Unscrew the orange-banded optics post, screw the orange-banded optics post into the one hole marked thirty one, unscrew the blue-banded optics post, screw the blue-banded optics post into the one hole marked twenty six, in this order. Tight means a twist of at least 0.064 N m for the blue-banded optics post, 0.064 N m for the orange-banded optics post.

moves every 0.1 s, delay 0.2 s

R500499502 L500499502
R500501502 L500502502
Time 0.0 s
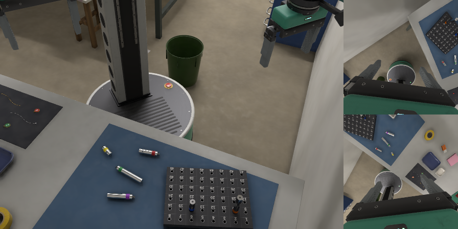C549 R443596383499600501410500456110e358554418 L571618398500600500410499456110e606574484

R500508501e502508498 L500508501e498510498
R501516501e502516498 L501516501e499518498
R501523501e502521498 L501523501e499523498
R501522501e502521498 L501522501e499522499
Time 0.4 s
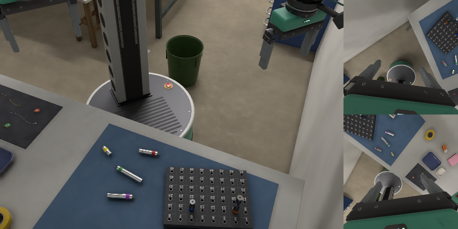C549 R443600383499600501410500456110e358557418 L570622398500600500410500456110e606578484

R500520502e502521499 L500521502e499521499
R500519502e502521499 L500519502e499521498
R500520502e502521499 L500520502e499522498
R500518501e502520499 L500518501e498522498
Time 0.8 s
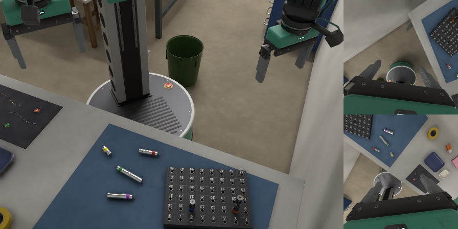C549 R443610383499600501410500456110e358567418 L571632398500600500410500456110e606587484

R500513501e503518499 L500513501e498519498
L500506501
hold
R501498502
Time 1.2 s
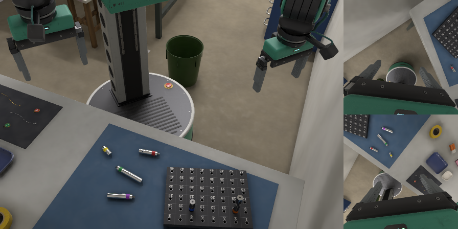C549 R443616383499600501410500456110e358574418 L571638398500600500410500456110e606594484

hold
L501500501
R502500500500504500500
R508502497499522500500
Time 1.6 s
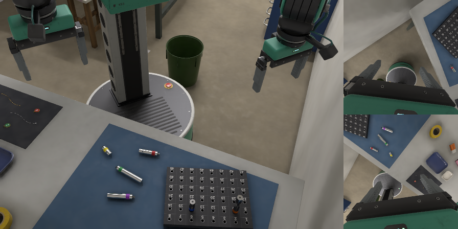C549 R443616383499600501410500456110e358574418 L571638398500600500410500456110e606594484

R517505493499542499500
R529509487499551499500e526488486
R538513482499553498500e536485483
R546515478499553498500e544486480
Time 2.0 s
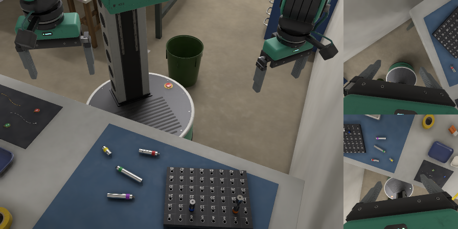C549 R450618379500600500400500507110e364571414 L570638398500600500410500456110e606594484

R551517475500552498500e551489478
R553518474500552497500e555492479
R554518474499554497500e558496481
R553518474499553497500e559499484
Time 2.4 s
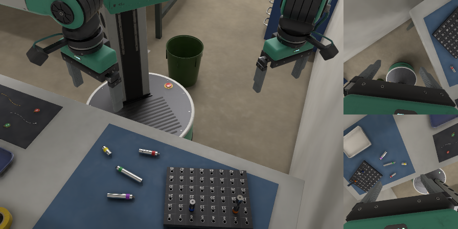C549 R472626368501600499435502576110e385566406 L571638398500600500410500456110e606594484

R554518474500553497500e561503486
R553518474500552496500e562506489
R554518473500552496500e565510492
R554519473500553496500e566515495
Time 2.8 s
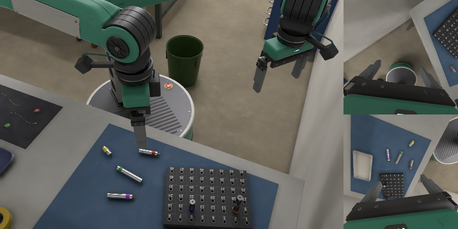C549 R495634357503600498509502600110e410566401 L571638398500600500410500456110e606594484

R553519474500553496500e568520498
R552520474500553495500e570527501
R551520474500554495500e573535506
R543518478501553495500e567537511
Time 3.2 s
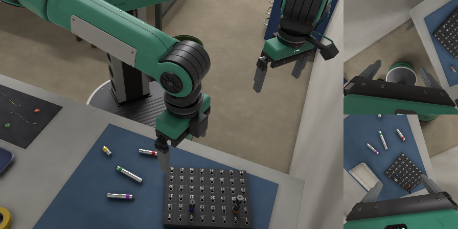C549 R518643345505600496578499563110e438573400 L571638398500600500410499456110e606594484

R535516483501553495500
R522514489501553494500
R512514495502553494500
R503510497502553494500
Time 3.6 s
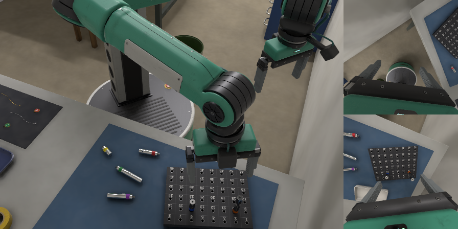C549 R534651337507600494599492489110e461586405 L571638398499600500410499456110e606594484

R500507500502549495500
R498503501502532496500
R499501502
hold
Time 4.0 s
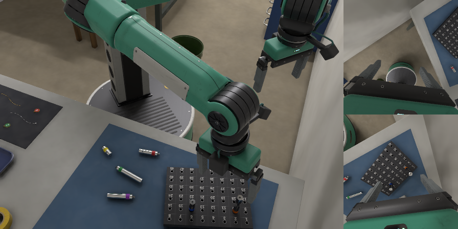C549 R535655336509599492570488430110e462588405 L571638398500600500410499456110e606594484

hold
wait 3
R497498503
R496498503
hold
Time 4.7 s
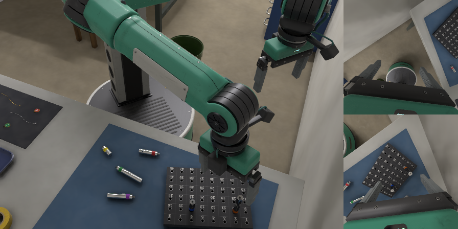C549 R535655336509599492570488429110e462588405 L571638398500600500410499456110e606594484

hold
hold
R500505506e502508499
R500512509500501501500e501512498
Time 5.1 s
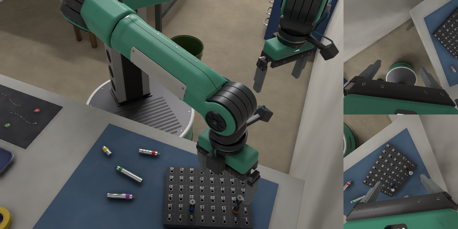C549 R535654336509599492570488429110e461588405 L571638398500600500410499456110e606594484

R499521507501501501500e505518500
R499525504501500501500
R499521503501500501500
R498512502501500501500
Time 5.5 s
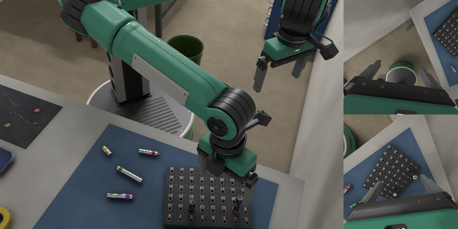C549 R535663339507599493570490429110e461592404 L571638398500600500410499456110e606594484

R496505505
R494500509
R491498512
R488498518
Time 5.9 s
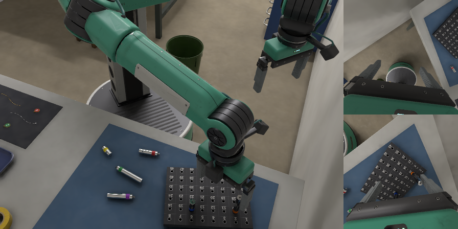C549 R534667340507600494570491429110e460593403 L571638398499600500410499456110e606594484

R484498524
R480498524
R480498523e475494492
R482498521
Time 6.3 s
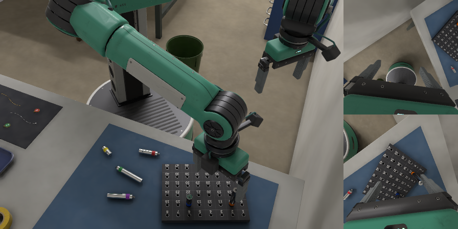C549 R531667346507600494570491429110e451586401 L571638398499600500410499456110e606594484

R486498516 L500499501
R490498511
R492498507
R492498506
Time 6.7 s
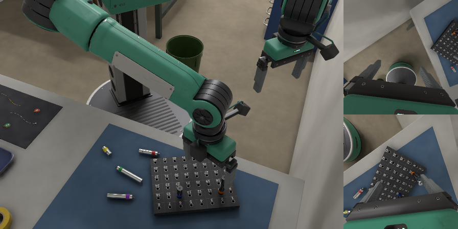C549 R527667352507600494570491429110e444583399 L571638398499600500410499456110e606594484

L497498502
hold
hold
R493498502
